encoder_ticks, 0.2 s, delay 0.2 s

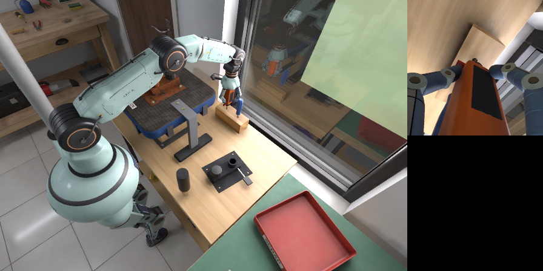R joints 2 62 50 -1 64 -3, 669 -32 142, -2 -1 -100, 100 2 -2, 41, tips 0 -27 146, 25 14 146, -26 13 146. Torso joints 316. Base. Camera 12 -586 916, 40 46 -79, 75 -66 0
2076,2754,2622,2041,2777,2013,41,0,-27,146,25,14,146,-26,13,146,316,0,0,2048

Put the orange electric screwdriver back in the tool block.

2076,2756,2625,2040,2771,2013,27,0,-14,141,8,4,139,-9,4,139,316,0,0,2048
